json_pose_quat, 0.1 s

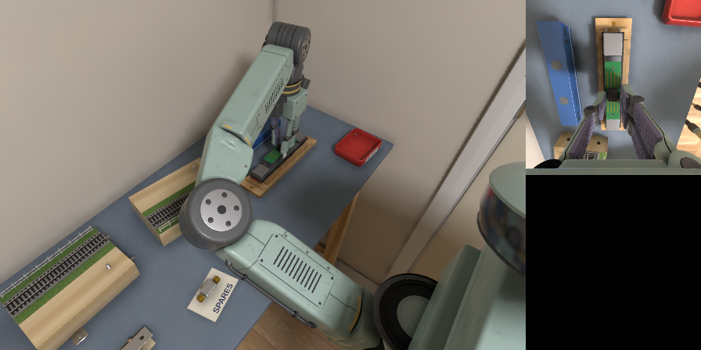R 638 -246 80, 0 0 -100, -100 1 0, 23. Base. Camera 298 276 636, 41 -54 -74, -79 -61 1
{"arm": {"position": [0.638, -0.246, 0.080], "rotation": [0.001, -0.705, 0.709, 0.002], "gripper": 0.023}, "base": [0.000, 0.000, 0.000]}

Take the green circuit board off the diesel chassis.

{"arm": {"position": [0.638, -0.246, 0.073], "rotation": [0.000, -0.705, 0.709, 0.002]}}
